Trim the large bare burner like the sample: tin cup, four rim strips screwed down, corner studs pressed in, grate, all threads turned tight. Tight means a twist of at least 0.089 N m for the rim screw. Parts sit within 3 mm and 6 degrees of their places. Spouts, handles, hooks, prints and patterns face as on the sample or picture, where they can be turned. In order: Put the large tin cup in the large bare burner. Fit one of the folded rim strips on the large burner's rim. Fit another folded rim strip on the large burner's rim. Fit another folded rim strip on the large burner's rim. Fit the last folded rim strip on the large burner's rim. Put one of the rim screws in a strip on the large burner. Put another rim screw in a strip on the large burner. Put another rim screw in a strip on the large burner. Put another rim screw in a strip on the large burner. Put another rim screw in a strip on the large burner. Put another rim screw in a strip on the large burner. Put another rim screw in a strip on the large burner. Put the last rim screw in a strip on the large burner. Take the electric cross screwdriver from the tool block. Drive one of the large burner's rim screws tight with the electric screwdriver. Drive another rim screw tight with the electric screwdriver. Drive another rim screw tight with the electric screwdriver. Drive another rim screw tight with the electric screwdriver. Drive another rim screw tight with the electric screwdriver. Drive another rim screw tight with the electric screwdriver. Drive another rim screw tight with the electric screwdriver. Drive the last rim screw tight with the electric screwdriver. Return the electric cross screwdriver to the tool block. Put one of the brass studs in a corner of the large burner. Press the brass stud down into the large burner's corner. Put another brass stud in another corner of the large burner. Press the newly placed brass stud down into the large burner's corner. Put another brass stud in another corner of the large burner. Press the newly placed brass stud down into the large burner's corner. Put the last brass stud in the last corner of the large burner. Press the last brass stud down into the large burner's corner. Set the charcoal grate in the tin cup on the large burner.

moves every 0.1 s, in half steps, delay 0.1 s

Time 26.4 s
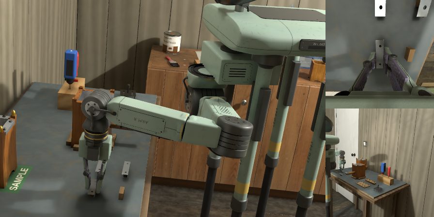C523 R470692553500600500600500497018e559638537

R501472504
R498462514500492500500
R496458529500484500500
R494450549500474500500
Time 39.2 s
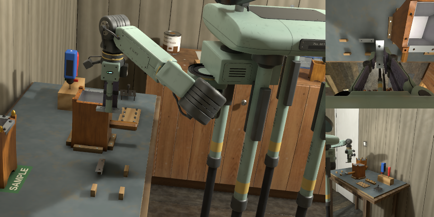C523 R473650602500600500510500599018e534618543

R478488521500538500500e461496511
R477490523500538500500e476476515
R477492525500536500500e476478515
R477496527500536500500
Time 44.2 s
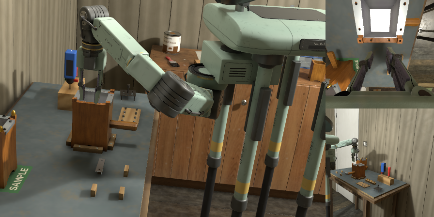C523 R460650605499600501600501497033e523618546

R536570433498500498500e573532469
R529580446e568522477
R526588450e570524479
R526588452e558540481
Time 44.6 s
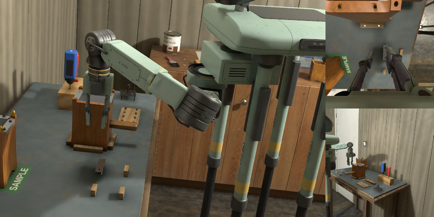C523 R467667593500600500600500496033e539623541

R524586455
R521576459
R513554474
R507534489
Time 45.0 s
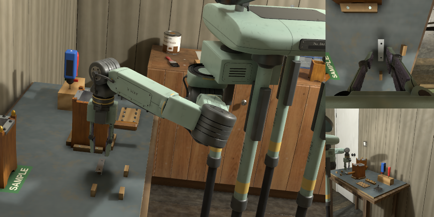C523 R471683584500600500600500497033e548633538

R501516496
R500506498
R500500500
hold
hold
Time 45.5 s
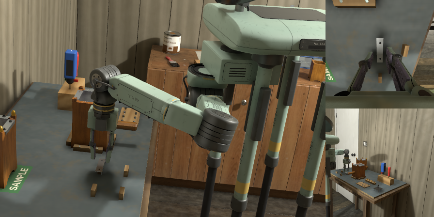C523 R471685584500600500600500497033e548634537

hold
R500508500
R500516500
R500524502
R500528502
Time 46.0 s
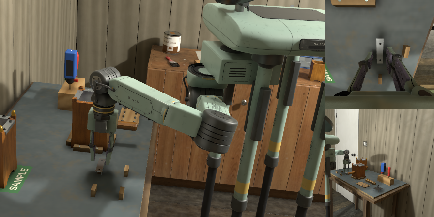C523 R471688584500600500600500497033e548636537

R500524500
R500518500
R500510500
hold
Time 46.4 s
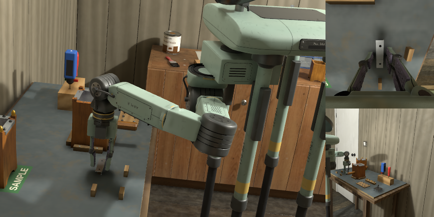C523 R471692584500600500600500496033e548638537

hold
R500500500500500500480
hold
hold
hold
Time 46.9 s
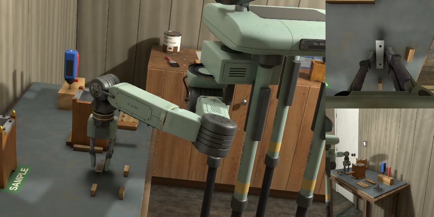C523 R471692584500600500600500496024e548638537

hold
hold
hold
R500500500500500500494
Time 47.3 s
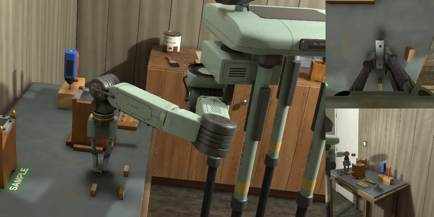C523 R471692584500600500600500496018e548638537

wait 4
R500486500
R500474502500502500500
R499464504500508500500
R495460509500516500500
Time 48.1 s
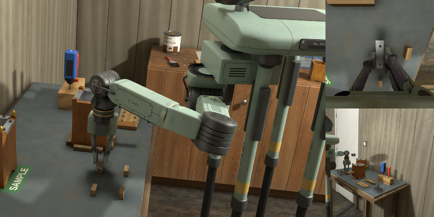C523 R471687585500600500600500494018e548636537

R494456515500526500500
R494458519500534500500
R493458521500536500500
R491456521500536500500e479468509
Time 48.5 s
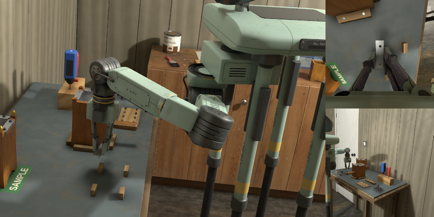C523 R470678588500600500596500472018e544632538

R491456521500538500500e485454512
R493456521500538500500e483462512
R493456521502536500500e477480509
R491456521500536500500
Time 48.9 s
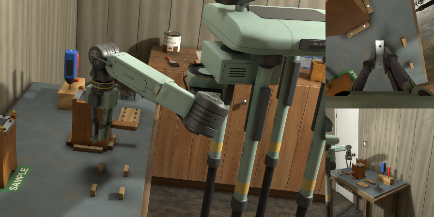C523 R468668593500600500584500446018e540625540

R491456521500536500500
R493456521500538500500
R493456521500538498500e479472513
R492458519500536498500e488456518
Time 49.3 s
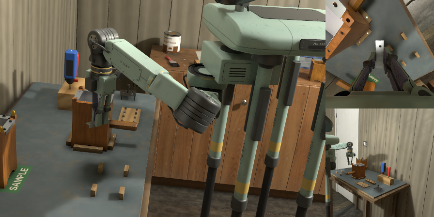C523 R466659597500600500566500425018e534621542

R491460521500536500500e484468514
R491464521500536502500e475488509
R491470523500538500500e469494510
R490474530500538500500e463498511
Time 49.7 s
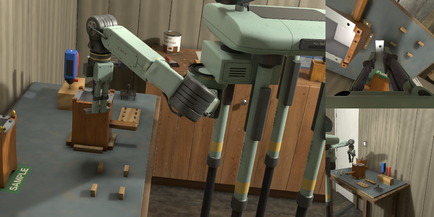C523 R464651602500600500543500410018e529617545

R487480538500536500500e455498514
R483486542500536500500e452498516
R482492547500536500500e450500518
R482498547500536500500e450504518
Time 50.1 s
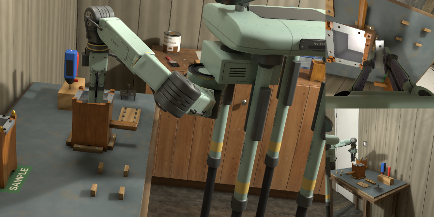C523 R461647611500600500517500401018e519616548

R483506540500534500500e456506516
R486512532500528500500
R493518521502518500500
R498524512
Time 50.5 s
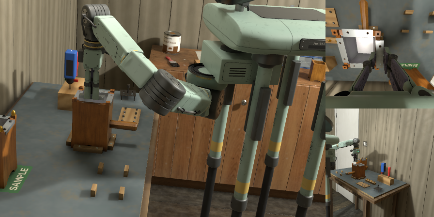C523 R458650618500600500497500400018e511618551

R499516504
hold
hold
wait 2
R500508498
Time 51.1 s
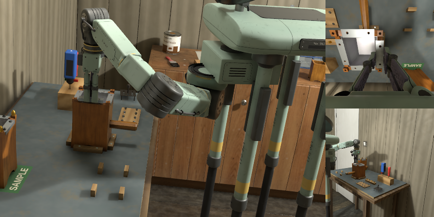C523 R458652619500600500497500400018e511619551

R502514498
R502516500
R500512502
R498510502
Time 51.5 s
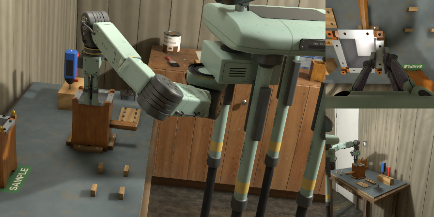C523 R458655618500600500497500400018e511621550

hold
R500502500
R500500500500500500512
hold
